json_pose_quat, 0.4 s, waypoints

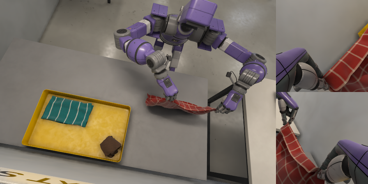R 616 -46 1108, 19 20 -96, 67 69 28, 0, tips 15 50 123, 15 63 126, 7 45 63, -10 43 55. L 608 240 1071, 26 -9 -96, -91 30 -27, 0, tips 17 -43 126, 17 -56 126, 6 -45 63, -10 -43 56. Base. Camera 939 -240 1882, -38 4 -93, -20 97 12
{"right": {"position": [0.616, -0.046, 1.108], "rotation": [0.052, 0.373, 0.917, 0.130], "gripper": 0.000, "thumb": [0.015, 0.050, 0.123], "index": [0.015, 0.063, 0.126], "middle": [0.007, 0.045, 0.063], "ring": [-0.010, 0.043, 0.055]}, "left": {"position": [0.608, 0.240, 1.071], "rotation": [0.079, -0.581, 0.802, -0.112], "gripper": 0.000, "thumb": [0.017, -0.043, 0.126], "index": [0.017, -0.056, 0.126], "middle": [0.006, -0.045, 0.063], "ring": [-0.010, -0.043, 0.056]}, "base": [0.000, 0.000, 0.000]}

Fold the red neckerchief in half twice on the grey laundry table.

{"right": {"position": [0.694, -0.045, 1.034], "rotation": [0.098, 0.416, 0.881, 0.203], "thumb": [0.018, 0.068, 0.114], "index": [0.020, 0.036, 0.115], "ring": [-0.010, 0.042, 0.056]}, "left": {"position": [0.686, 0.242, 1.003], "rotation": [0.132, -0.577, 0.785, -0.184], "thumb": [0.018, -0.072, 0.113], "index": [0.022, -0.029, 0.113], "ring": [-0.010, -0.043, 0.055]}}
